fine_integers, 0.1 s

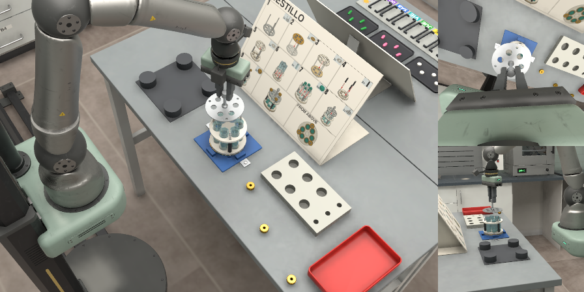R 453 -82 1043, 0 1 -100, 42 -91 -1, 17. Base. Camera -67 -767 2004, 35 47 -81, 81 -59 0
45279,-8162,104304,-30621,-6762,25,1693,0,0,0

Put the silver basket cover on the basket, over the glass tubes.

44964,-10076,103168,-30658,-6762,45,805,1,7,0
